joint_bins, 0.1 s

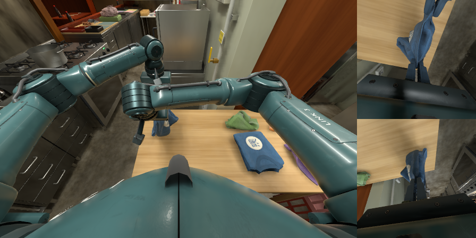R joints 84 0 -88 104 53 -100 100, 416 89 1073, 53 0 -85, 0 100 0, 4. L joints 83 21 -76 78 81 -99 56, 529 87 1072, 0 0 -100, 0 100 0, 7. Torso joints 491. Base. Head 0 49. Camera 107 1 1417, 66 0 -75, 0 -100 0

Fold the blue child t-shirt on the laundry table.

125 132 125 131 125 130 129 3 125 125 127 126 126 131 129 10 128 128 128 128 128 128
